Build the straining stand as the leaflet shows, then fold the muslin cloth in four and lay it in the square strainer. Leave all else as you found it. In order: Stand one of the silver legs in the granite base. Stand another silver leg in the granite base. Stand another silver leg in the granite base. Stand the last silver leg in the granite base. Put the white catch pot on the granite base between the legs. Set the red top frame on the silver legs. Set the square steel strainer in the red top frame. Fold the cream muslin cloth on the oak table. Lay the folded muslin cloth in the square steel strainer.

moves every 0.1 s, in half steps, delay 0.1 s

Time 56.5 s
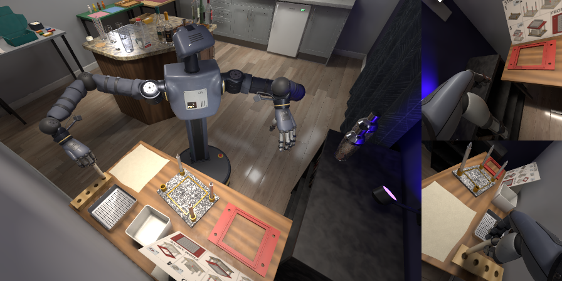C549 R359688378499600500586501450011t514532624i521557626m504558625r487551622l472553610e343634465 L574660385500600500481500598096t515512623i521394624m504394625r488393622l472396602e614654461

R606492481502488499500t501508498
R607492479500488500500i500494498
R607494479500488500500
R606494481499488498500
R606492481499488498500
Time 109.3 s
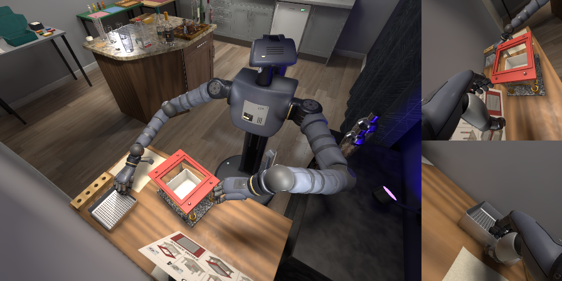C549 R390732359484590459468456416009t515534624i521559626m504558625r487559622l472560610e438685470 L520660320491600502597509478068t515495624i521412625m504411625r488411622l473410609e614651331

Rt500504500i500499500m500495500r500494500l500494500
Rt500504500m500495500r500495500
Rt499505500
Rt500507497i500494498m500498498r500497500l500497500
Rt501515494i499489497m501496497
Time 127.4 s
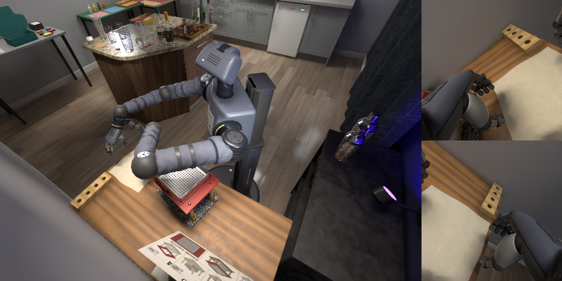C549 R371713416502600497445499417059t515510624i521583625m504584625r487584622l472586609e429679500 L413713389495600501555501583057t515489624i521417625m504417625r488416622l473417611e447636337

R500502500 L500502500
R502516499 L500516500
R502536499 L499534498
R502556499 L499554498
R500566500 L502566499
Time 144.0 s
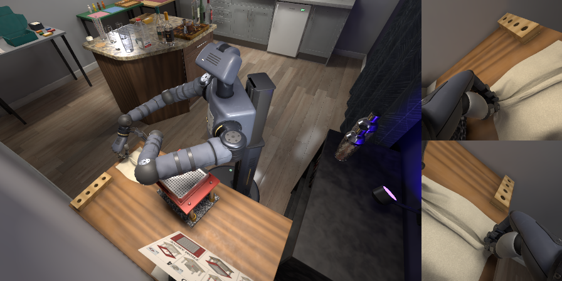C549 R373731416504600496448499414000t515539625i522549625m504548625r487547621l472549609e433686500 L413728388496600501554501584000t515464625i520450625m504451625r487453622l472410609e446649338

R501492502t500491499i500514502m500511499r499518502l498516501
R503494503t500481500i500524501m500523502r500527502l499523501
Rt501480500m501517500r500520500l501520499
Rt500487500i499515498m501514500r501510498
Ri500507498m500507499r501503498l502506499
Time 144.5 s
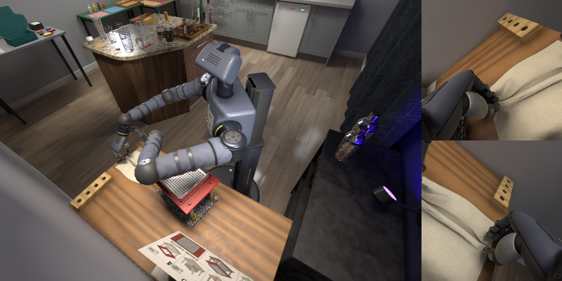C549 R373729416504600496448499414029t515524625i521568627m504567626r487571623l471571610e433685501 L413728388496600501554501584000t515464625i520450625m504451625r487453622l472410609e446649338

hold
Rr500501500
hold
Rt500505500i500496500m500496500r500496500l500497500
R504502502m500495500l500496500
R507506505t500505500i500495500r500495500l500496500
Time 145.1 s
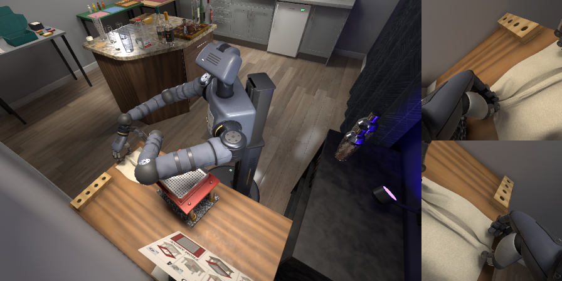C549 R373729416504600496448499414036t515521624i521573625m504572625r488572621l473575609e433685501 L413728388496600501554501584000t515464625i520450625m504451625r487453622l472410609e446649338

R507510505501500504500t500504500i500496500m500495500r500496500l500496500
R504514502502500506500t500503500i500496500r500496500l500496500
R502518499t500499500i499500500m501500500l500496500
R500518500501500502500t500504500i500498500m500499500
R500518500t500502500
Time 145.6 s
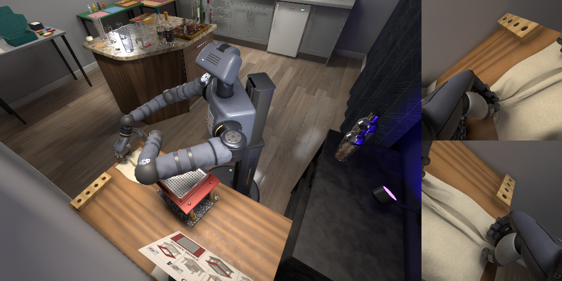C549 R374732416501600497448498414027t515526624i521568625m504567625r488567621l473569609e434687502 L413728388496600501554501584000t515464625i520450625m504451625r487453622l472410609e446649338

R500514500
R500508500t500499500i500501500m500501500
Rt500500501i500499500m500499500
Rt500501500i500499500m500499500r500497500l500498500
Rt500505499i500497500r500495500l500495500
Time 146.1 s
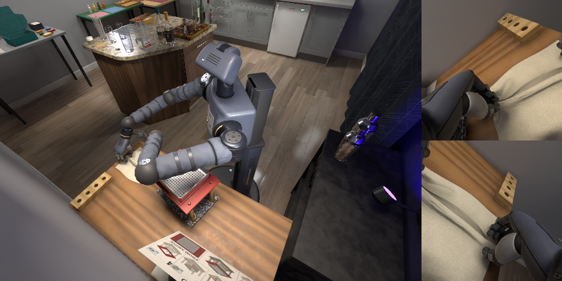C549 R374735416501600497448498414024t515528625i521566625m504566625r488566621l473568609e434688501 L413727388496600501554501584000t515464625i520450625m504451625r487453622l472410609e446649338

Rt500504500i500497500m500496500r500497500l500496500
Rt500504500i500495500m500495500r500496500l500495500
Ri500495500m500495500r500496500l500495500
Rt500504500i500495500m500495500r500496500l500495500
Rt500504500i500495500m500495500r500496500l500494500
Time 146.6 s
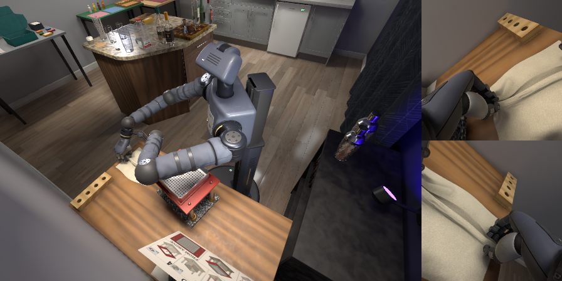C549 R374735417501600498448498414013t515532624i521560625m504561625r488560621l473561609e434688501 L413727388496600501554501584000t515464625i520450625m504451625r487453622l472410609e446649338

Rt500504500i500495500m500495500r500496500l500495500
Rt500505500i500495500m500495500r500496500l500494500
Rt500505500i500495500m500495500r500496500l500494500
Rt500505500i500495500m500495500r500496500l500494500
Rt500505500i500494499m500495500r500495500
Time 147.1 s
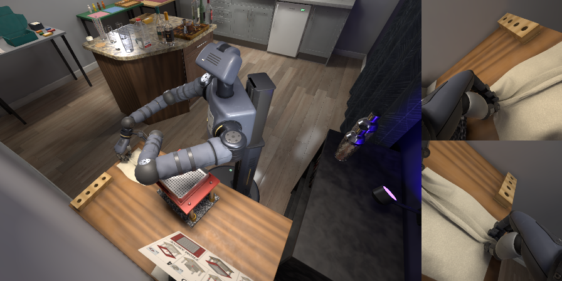C549 R374735417501600498448498414001t515537625i521554626m504553625r488554621l472552610e434688501 L413727388496600501554501584000t515464625i520450625m504451625r487453622l472410609e446649338

Rt500507500i500493499m500494500r500495500
Rt500506498i499495498m500498499r500495500
Rt500512496i499493497m500497498
Rt501517494i499491496m501495497
Rt502519494
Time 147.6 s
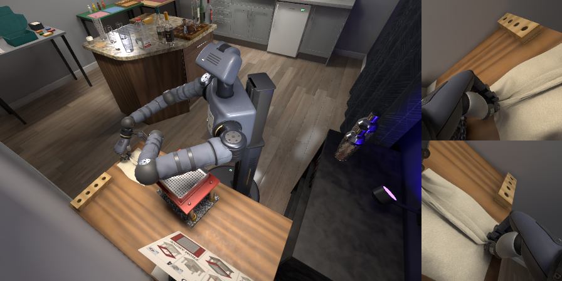C549 R374735416501600497448498414000t515537626i522549625m504549625r488547622l473549610e434688501 L413727388496600501554501584000t515464625i520450625m504451625r487453622l472410609e446649338

Ri499492497
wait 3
R501500502499500498500
R498494501497500497500
R496486501497500497500
R493480498499500496500
R492478494499500496500
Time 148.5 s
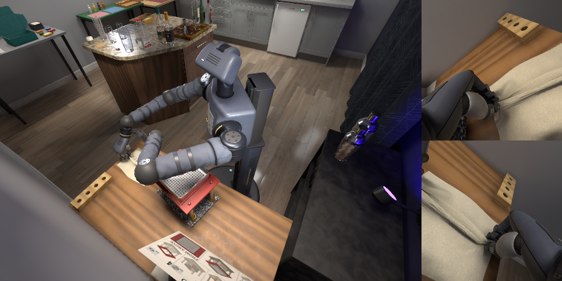C549 R374732416503600496448498414000t515537626i522549625m504549626r488547621l473549610e433687501 L413728388496600501554501584000t515464625i520450625m504451625r487453622l472410609e446649338

R492480494
R495488497
hold
hold
hold
R496490495 L499488496
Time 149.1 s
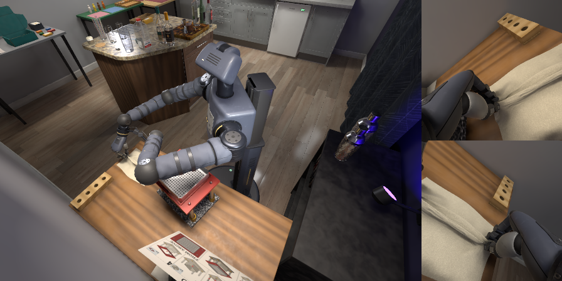C549 R373730416504600496448499414000t515537626i522549625m504549626r488547621l473549610e432686500 L413727388496600501554501584000t515464625i520450625m504451625r487453622l472410609e446649338

R493478488 L495474491
R488462479 L491458486e507468484
R485454476 L490448482e509462485
R483450473 L489444480
R483450473 L488444479
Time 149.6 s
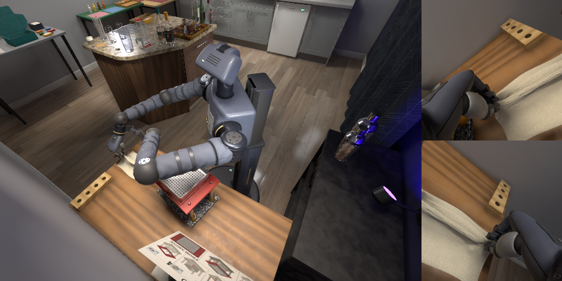C549 R370723412504600496448499414000t515537626i522549625m504549626r488547621l473549610e430683496 L411720386496600501554501584000t515464625i520450625m504451625r487453622l472410609e447643335

R483456473 L488452479
R484462474 L487458477
R484468474 L485464476
R485470476 L485468476
R489476480 L489474480
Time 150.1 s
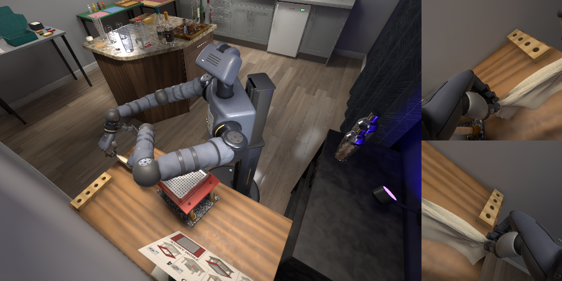C549 R365711404504600496448499414000t515537626i522550625m504549626r488547621l473549610e425676486 L407706379496600501554501584000t515464625i520450625m504451625r487453622l472410609e451636328

R491482486 L493482485
R495492494 L496492493
hold
hold
hold
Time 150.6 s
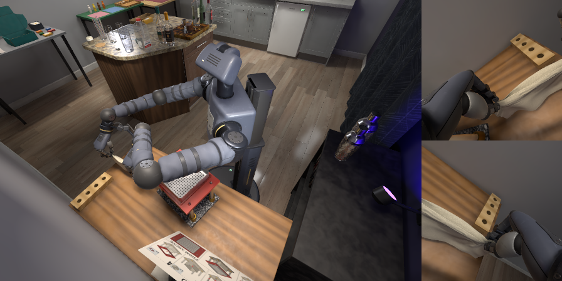C549 R364708401504600496448499414000t515537626i522550625m504549626r488547621l473549610e424674484 L406703377496600501554501584000t515464625i520450625m504451625r487453622l472410609e452634326

hold
hold
hold
hold
hold
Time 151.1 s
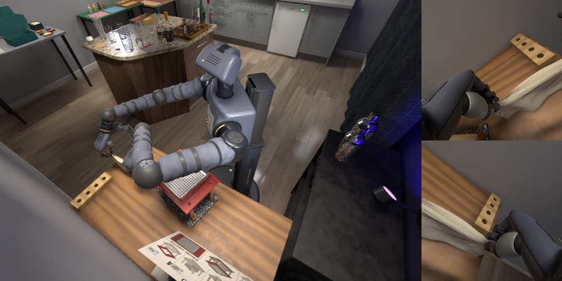C549 R364708402504600496448499414000t515537626i522550625m504549626r488547621l473549610e424674484 L406703377496600501554501584000t515464625i520450625m504451625r487453622l472410609e452634326

hold
hold
hold
hold
hold
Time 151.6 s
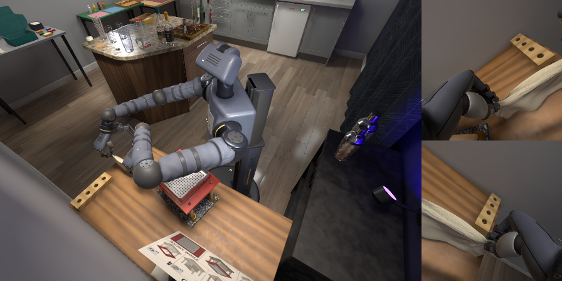C549 R364708402504600496448499414000t515537626i522550625m504549626r488547621l473549610e424674484 L406703377496600501554501584000t515464625i520450625m504451625r487453622l472410609e452634326

hold
hold
R509500514e502498519 L509516514e493502511
R517504527e506504539 L518532529e482510522
R525510544 L528534544
R532516554499500498500 L530526553
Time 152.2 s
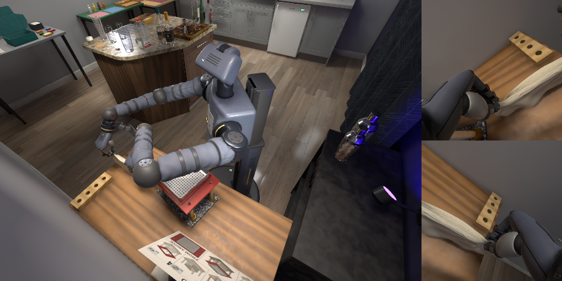C549 R366709405504600496448498414000t515537626i522550625m504549626r488547621l473549610e426675491 L408708380496600501554501584000t515464625i520450625m504451625r487453622l472410609e450636331

R534518557 L533520556
R530520553 L533520553
R522526536 L524522539
R512534521 L516526523
R507540512 L509528514
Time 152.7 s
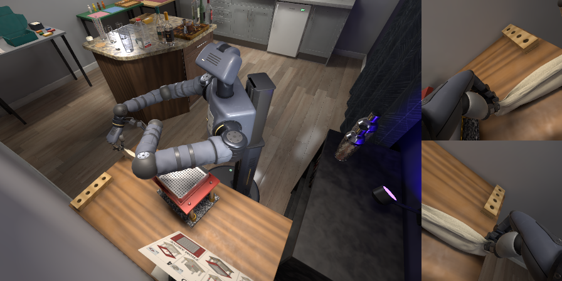C549 R373714417504600495448498414000t515537626i522550625m504549626r488547621l473549610e430679503 L415713393496600501554502584000t515464625i520450625m504451625r487453622l472410609e446641339

R507540512 L509530514
R513540523 L516536526e490516529
R518538532 L524542539e487526541
R522538536 L527546545e486534545
R522538536 L527548545
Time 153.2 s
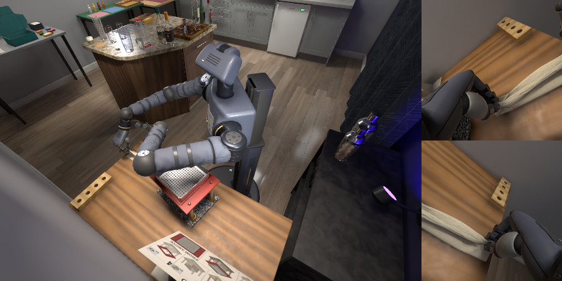C549 R376724422505600495448498414000t515537626i522550625m504549626r488547621l473549610e434684508 L419722399496600501554501584000t515464625i520450625m504451625r487453622l472410609e443646346

R521538535 L526546541
R521534532 L525542537
R512520521 L516524523
L506508508
hold
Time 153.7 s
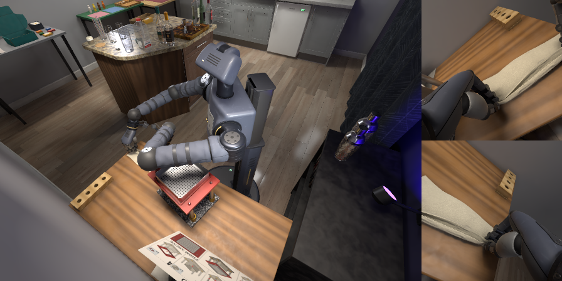C549 R381733431504600495448498414000t515537626i522550625m504549626r488547621l473549610e441688516 L425733409496600501554502584000t515464625i520450625m504451625r487453622l472410609e441655356

hold
hold
hold
R496488493 L495490491
R490474482 L489476480
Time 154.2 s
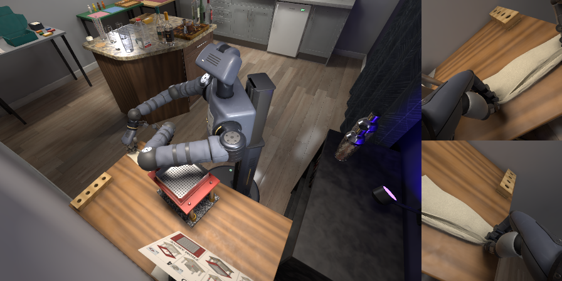C549 R381733431505600495448498414000t515537626i522550625m504549626r488547621l473549610e440688516 L425733409496600501554501584000t515464625i520450625m504451625r487453622l472410609e441655356

R483458470e477480478 L481460467
R478446464 L476450458
R476440461 L473444455
R476440461 L474442452e513452453
R477438459 L472440453e516450453
